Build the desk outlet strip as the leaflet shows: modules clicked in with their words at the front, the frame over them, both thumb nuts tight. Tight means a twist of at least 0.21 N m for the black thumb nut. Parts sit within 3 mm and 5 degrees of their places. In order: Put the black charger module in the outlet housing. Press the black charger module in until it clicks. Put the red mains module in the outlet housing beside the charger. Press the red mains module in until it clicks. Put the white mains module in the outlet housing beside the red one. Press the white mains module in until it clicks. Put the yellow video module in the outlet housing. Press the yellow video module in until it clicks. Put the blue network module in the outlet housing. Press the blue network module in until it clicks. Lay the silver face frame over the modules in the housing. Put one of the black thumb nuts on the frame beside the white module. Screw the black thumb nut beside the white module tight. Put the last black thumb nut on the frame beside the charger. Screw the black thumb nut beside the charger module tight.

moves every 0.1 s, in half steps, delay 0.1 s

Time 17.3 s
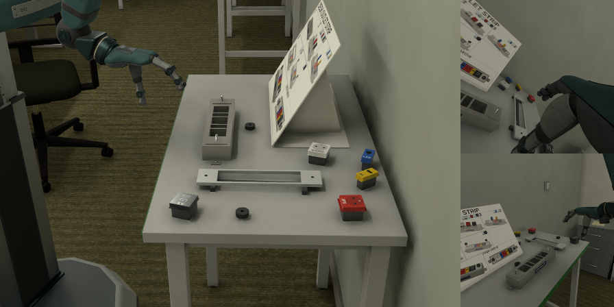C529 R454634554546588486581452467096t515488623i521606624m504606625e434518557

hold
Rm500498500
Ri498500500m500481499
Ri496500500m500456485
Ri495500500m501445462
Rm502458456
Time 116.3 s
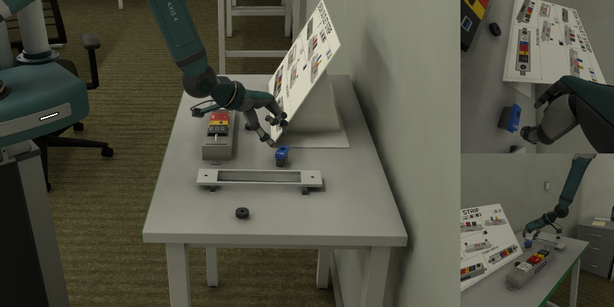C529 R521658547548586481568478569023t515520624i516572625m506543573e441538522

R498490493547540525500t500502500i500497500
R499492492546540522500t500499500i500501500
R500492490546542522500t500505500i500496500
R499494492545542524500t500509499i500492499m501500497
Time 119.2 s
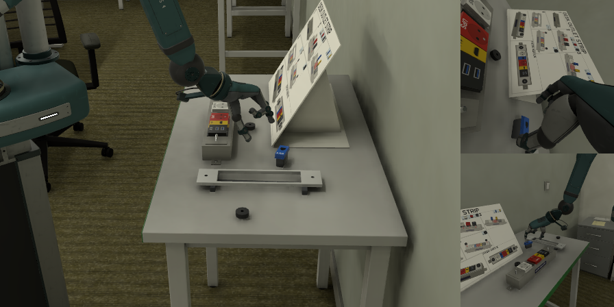C529 R510656553549585480561483578045t515505624i515587625m506543574e437534525

R501520506462468477500
R514524496474480484500
R514516496486490491500
hold
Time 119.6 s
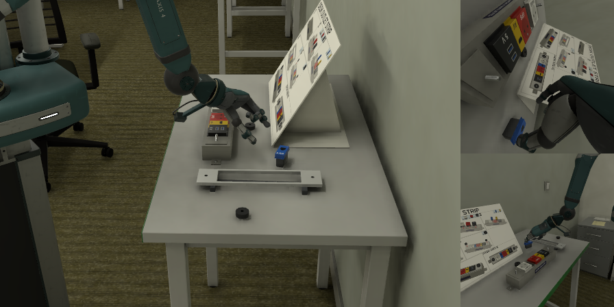C529 R511660553565571473541497591045t515505624i515587625m506543574e439539527

hold
hold
R513510493500502500500
R527520486497504500500
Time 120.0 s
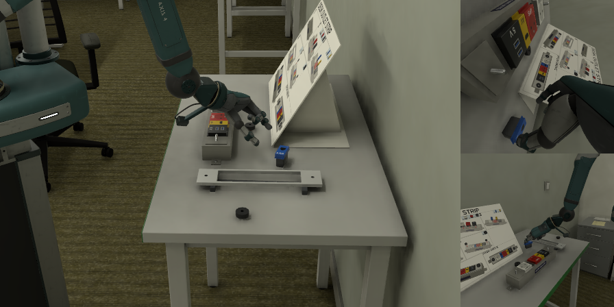C529 R512660553566570473541497591045t515505624i515587625m506543574e440540527

R535528482
R536528481497504497500
R531524484497502497500
R526518487
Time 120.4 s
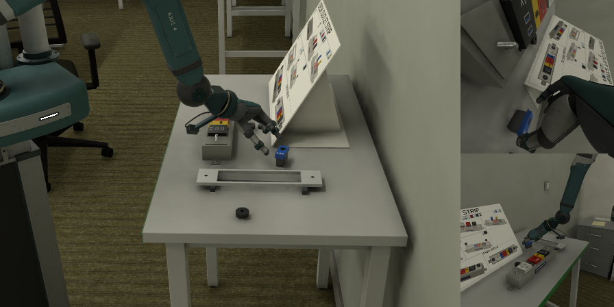C529 R519666549565569469543499590045t515505624i515587625m506543574e445546526

R513510493
R504502498500500500500
hold
hold
Rt500507500i500494500
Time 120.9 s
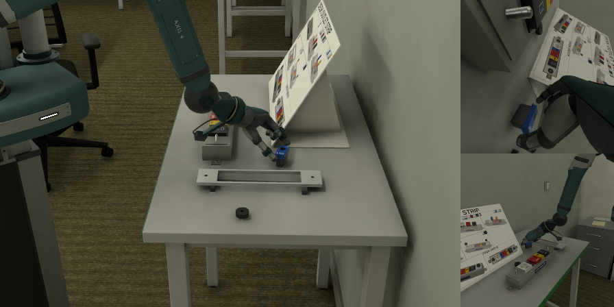C529 R522668548565569468544500590045t515505624i515587625m506543574e445548525

hold
Ri500494500
Rt500504500i500494500
Rt500504500
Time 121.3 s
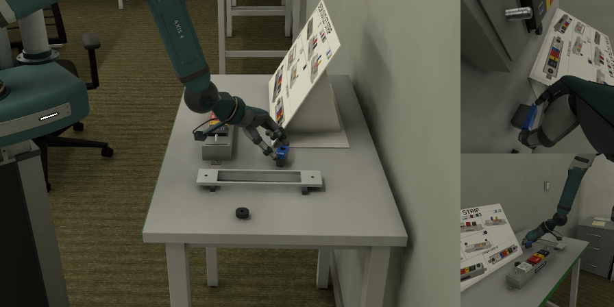C529 R522668548565569468544500590035t515512624i516580625m506543574e445548525

Ri500495500
Rt500504500i500495500
Rt500504500
Ri500496500
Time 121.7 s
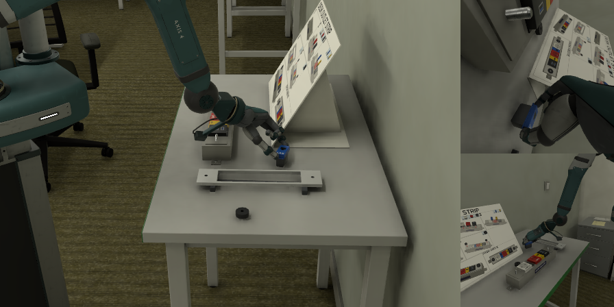C529 R522668548565569468544500590028t515516624i515575625m506543574e445548525

Rt500501500i500499500
Rt500506500i500494500m500500498
Rt501511499i501490498m500500497
R498494499i501489498m500500497
R488464498t501513498i501488497m500500497
R477442499500498500500i501488498m500500497
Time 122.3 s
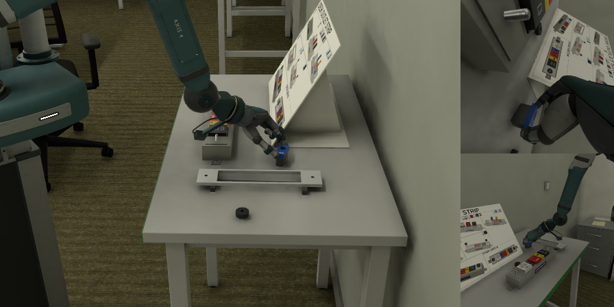C529 R521665548565569469543500590026t515517624i515573625m506543571e444545525

R473482499m500500497
R478538498m500500497
R491548498
R498526499m500500497
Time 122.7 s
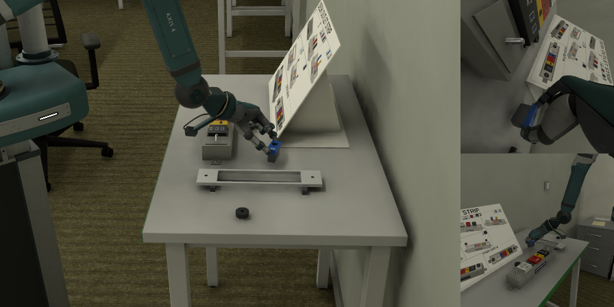C529 R517667548565569469543500590025t515518624i515573625m506544567e444545526

hold
Rm500500497
hold
hold
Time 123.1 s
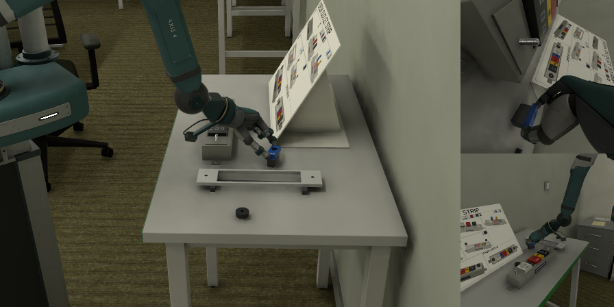C529 R517668548566569469543500590025t515518624i515573625m506544564e444546526

Rt501511498i502489498m500501499
R502500501502502501500t500509499i501491499
R504500501510510516500t500507499i501492499m500501499
R509498502518522532500i500493499m500501500
R513498500526532541500t501506500i501494499m500500501
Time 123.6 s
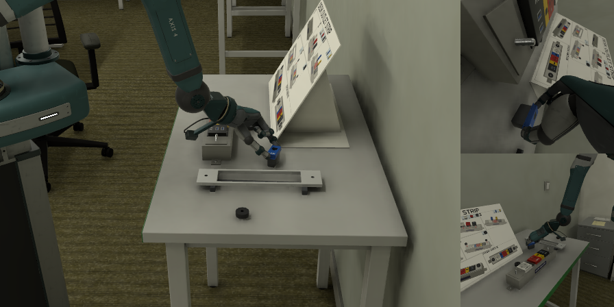C529 R517668548558575469548499588026t514518624i515573625m506545563e444544525

R514498499530542542500t502505500i501495499m500500502
R511500496532548539500t502504500i501496500m500499503
R509500495533552535500m500499503
R508500494534554531500t503505500
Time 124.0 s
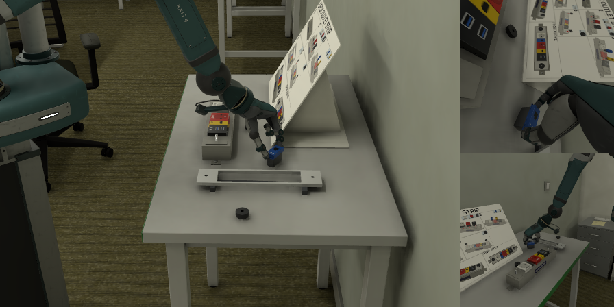C529 R518668548524594476573499568027t513517624i515574625m506544565e444542523

R509502492535556526500i501495499
R506504489536556519500m500500501
R504506488537558515500t501505499
R502506488541558510500
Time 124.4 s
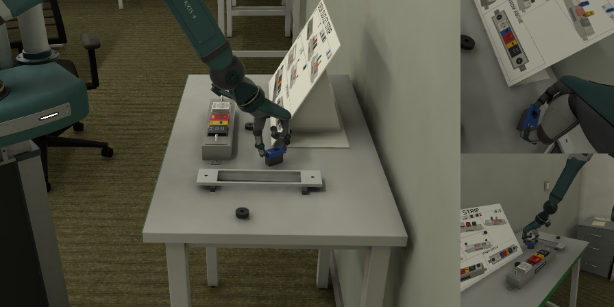C529 R519668547502600498594499533027t514517625i515573625m506544567e445543520

R499506489542556506500
R497506487543556501500
R494508488545554498500i500496500
R492510488548552492500
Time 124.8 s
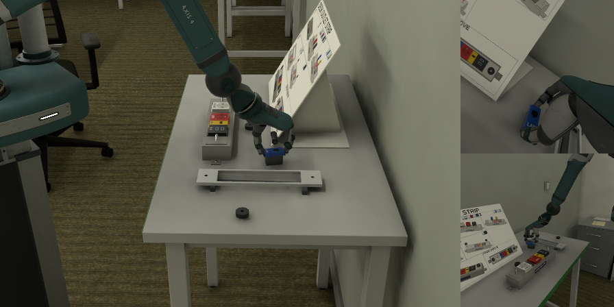C529 R519668546503596528600499491027t514517624i516573625m506544567e445543518

R492510488550548489500
R490512490552544483500m500500501
R490514490552538478500
R489514491546530478500
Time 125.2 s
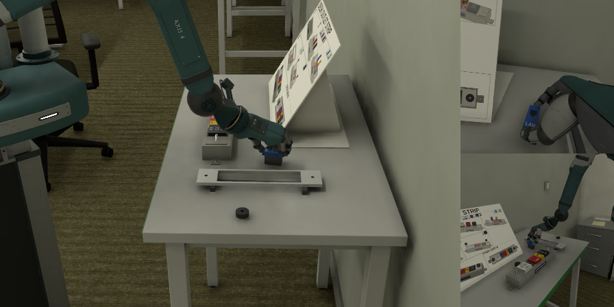C529 R518668545527578557590499457027t515517624i516574626m506544568e448548518

R491512492536520481500
R494510495520510488500
R497506497508504496500
hold
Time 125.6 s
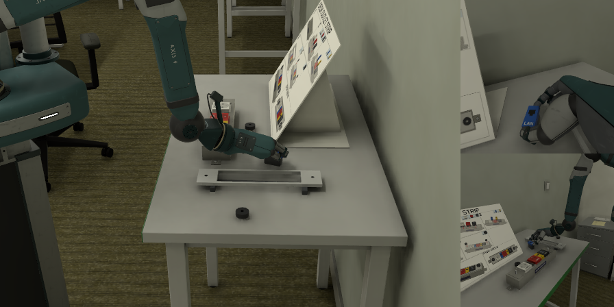C529 R518669545543560567584500446027t516517624i516574626m506544568e451554518

R498506499500500500500
Rt500503500i500496499
R498502499t500501500i500499500
R498500499t500499500i500501500
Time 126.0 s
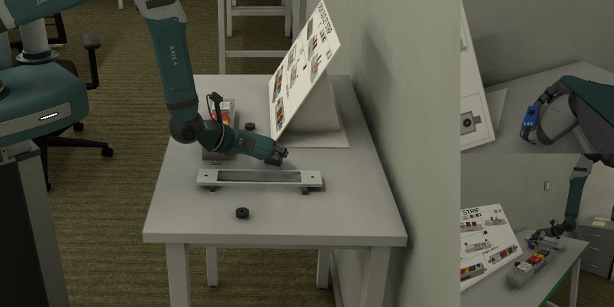C529 R518669545543560567584500446027t516517624i516574626m506544568e451554518

R498498499t500497500i500504500
Rt500495500i500505500
Rt499494500i499507500m500500503
Rt499498500i499504500m500500504
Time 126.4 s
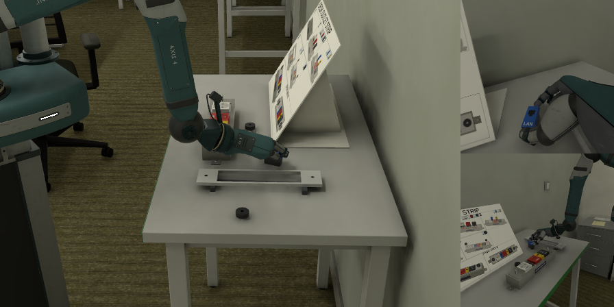C529 R518668544543560567584500446033t516513624i516578626m506544568e450553518

Rm500500504
Rm500500503
Rm500500502
R500498503492496504500
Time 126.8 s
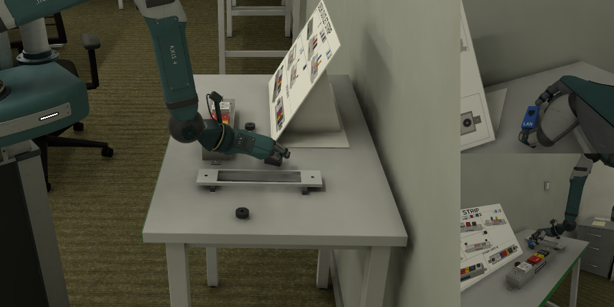C529 R518668544543560567584500446035t515512624i515581626m506544573e450553518

R502498504482492509500m500500501
R505496504478488511500
R505496504477486512500
R505496504480488512500
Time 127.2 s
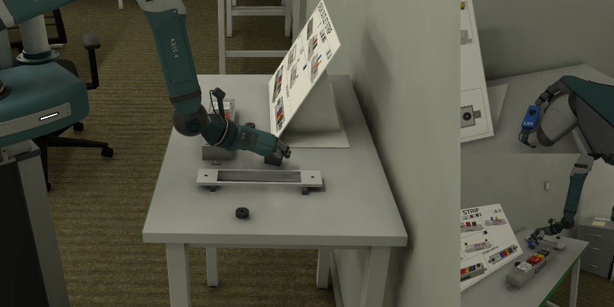C529 R518668545535571562588499452035t515512624i515581626m506544574e448549518

R503496503484490510500
R502498501491494505500
hold
hold
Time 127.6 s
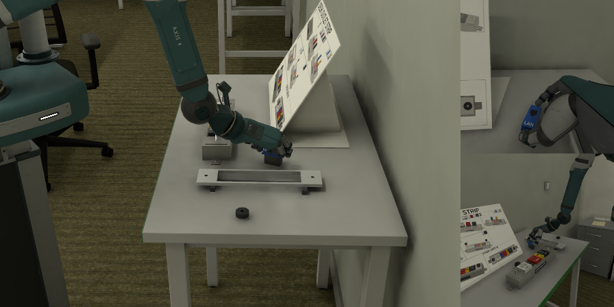C529 R518668545527578556590500457035t515512624i515581626m506544574e447547518

Rt500505500i500495500
hold
Rt500505500i500495500
Rt500504500i500494500
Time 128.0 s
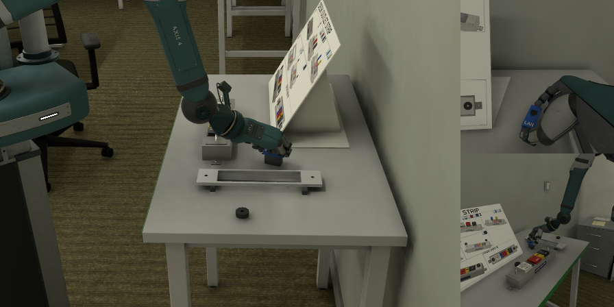C529 R518668545527578557590500457029t515516624i515577626m506544574e447547518

Rt500501500i500497500
Rt500506500i500493499m500500498
R499496502t500506499m500500497
R493468512500498500500t500508499i501492499m500500497
R483440527500494497500t500508499i501491499m500500497
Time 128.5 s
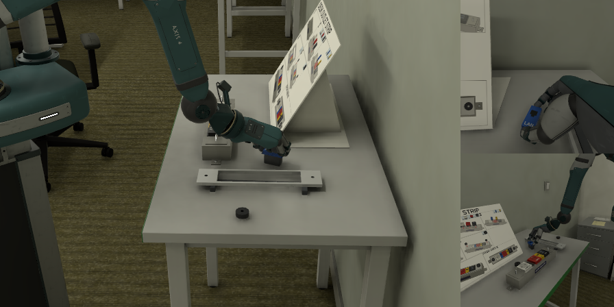C529 R518666546526578557591500458026t515518624i515574625m506544572e446544518

R464436553501488493500t500509499i501490498m500500497
R447450578503482490500t501511499i501489498m500500497
R440466593503478490500t501512498i501488498m500500497
R438476599502478491500t501514498m500500497
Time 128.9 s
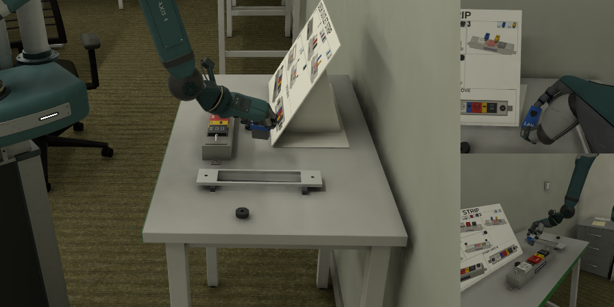C529 R508654561524576561595494469025t515518624i515573625m506544568e439536524

R436480600501476498500t501515497i501487497m500500497
R435482602497476503500
R435484605497476507500i502486497m500501498
R439490600494478511500
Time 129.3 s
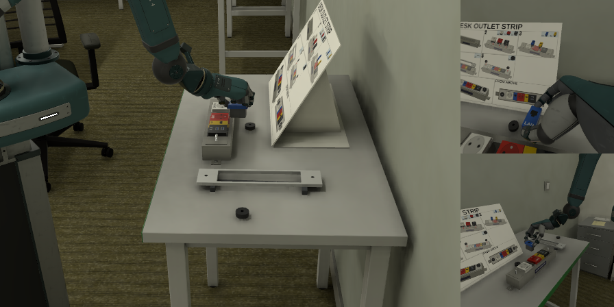C529 R495651582513577563599495486025t515519624i515573625m506544565e431532533

R452508577494482511500
R468522552495488506500m500501498
R483520525
R494508508t501510499i501490499
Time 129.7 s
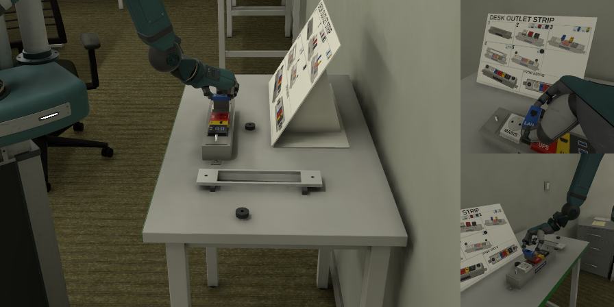C529 R487654593503579561600500495026t515519624i515573625m506545563e428533539

Rt501506499i501493499
Rm500499501
R499500502500500500500t500507499m500499502
R499508502
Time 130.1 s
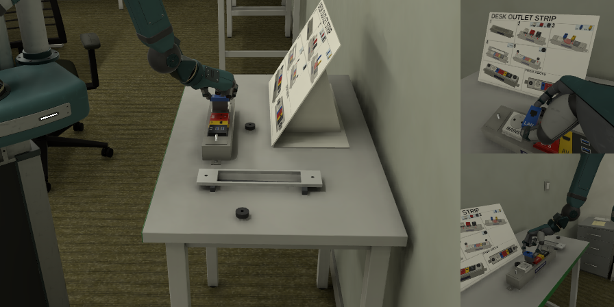C529 R487654594503579561600500496026t515518624i515573626m506545563e428533539

R499514502
R499516502
R497516500
R498514499
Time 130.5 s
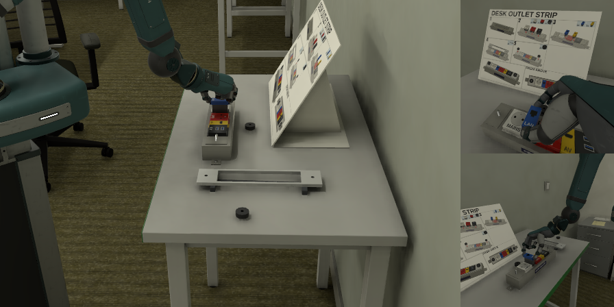C529 R487657594503579561600500496026t515518624i515573626m506545564e430536541

R500512500
R500508500
hold
Rt501509499i500491499
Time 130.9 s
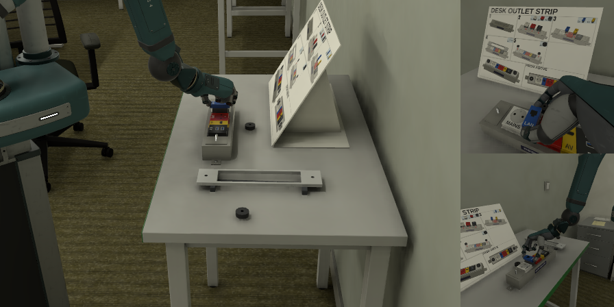C529 R487659594503579561600500496026t515518624i515574625m506545564e430537541

Rt501510499i500490498
R500500500t501507499i500492499m500500499
R500506500i501492499
R500514500m500500501
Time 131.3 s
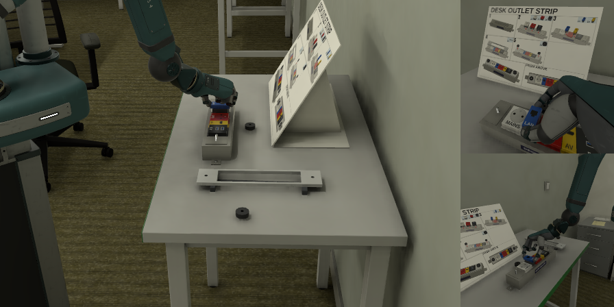C529 R487659594503579561600500496026t515518624i514574626m506545564e431538541

R498518499
R498518499
R498520499t500508499i501491498
R500518500t499509499i501489498m500500499
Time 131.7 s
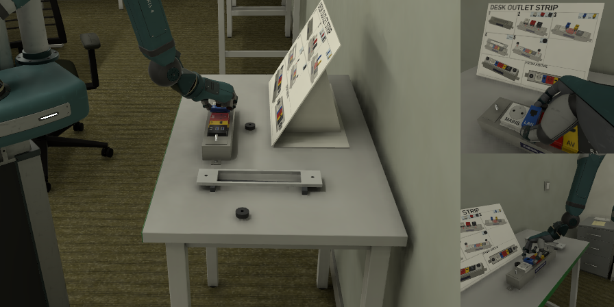C529 R487662594503579561600499496026t516518624i515574625m506545565e432540542

Rt499511499i501488498m500500498
Rt499512498i501487498
Rt499514498i501486498
Ri501486497
Rt499511498i501489498
R500508500t500503500i501496500
R498504499t500499500i500501500
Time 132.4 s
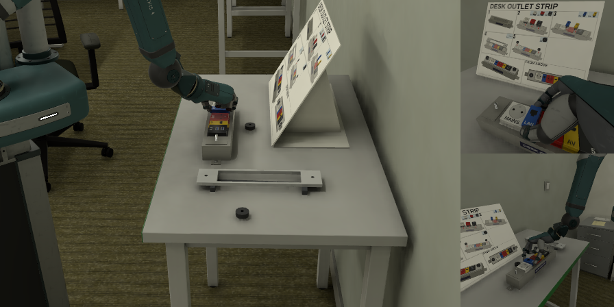C529 R487663594503579561600499496026t516518624i516574625m506545563e432541542

R500500500t500497500i500503500
R500496500t500495500i500505500
R500486500t499493500i500507500m500499505
R493476499t499496500m500500506
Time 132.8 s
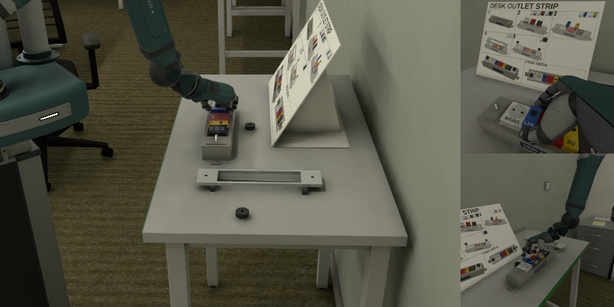C529 R487661594503579561600500496033t516514624i516579626m506544564e431539542

R464480499500496500500i500502500m500500506
R442490502500494500500m500500506
R455510502m500499505
R483524502500498500500
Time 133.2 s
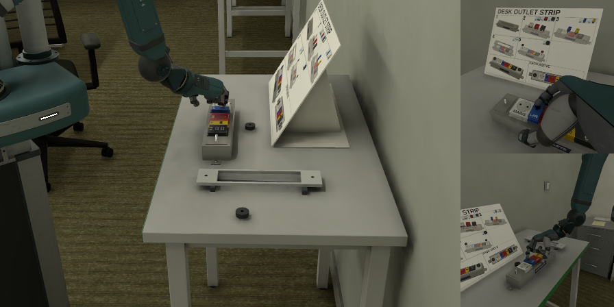C529 R478659594501579561600500499036t516512624i516581626m506543572e428536542

R496528502m500500502
R495532503i498500500
Ri498500500
R496518505i497500500
